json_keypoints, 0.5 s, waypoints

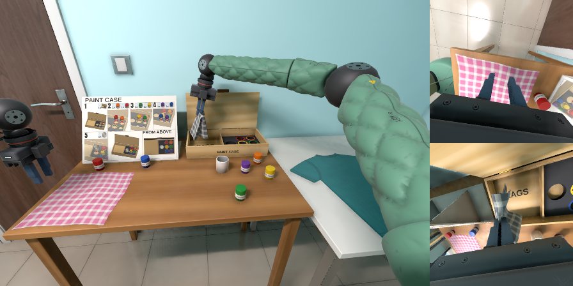R 944 -145 995, 4 22 -97, -16 -96 -22, 3. L 736 410 884, 0 0 -100, 98 -21 0, 30. Base. Camera 151 -20 1244, 86 -22 -46, -24 -97 0
{"right": {"points": [939.2, -171.4, 1111.6, 945.9, -133.7, 997.3, 942.1, -156.1, 992.1]}, "left": {"points": [736.3, 410.0, 1003.9, 760.5, 404.8, 883.9, 712.0, 415.4, 883.9]}, "base": [0.0, 0.0, 0.000]}

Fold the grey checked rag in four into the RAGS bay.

{"right": {"points": [947.7, -141.7, 1043.4, 954.6, -95.2, 932.3, 950.8, -118.7, 925.0]}, "left": {"points": [736.9, 409.5, 1003.6, 761.0, 404.3, 883.6, 712.5, 414.9, 883.6]}, "base": [-0.1, -0.1, 0.000]}
